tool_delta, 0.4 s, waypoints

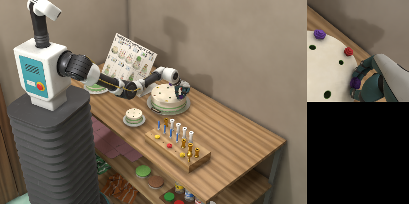R 171 1345 2017, 1 100 0, 75 0 66, 24, tips 13 25 125, 24 63 125, 6 64 126, -10 42 59, -21 41 53. Base. Camera 1443, 0 57 82, 100 0 0

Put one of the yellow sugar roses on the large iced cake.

R500500500500500500512t501496500i500509500m500508500r500499504l500498502 B500500500
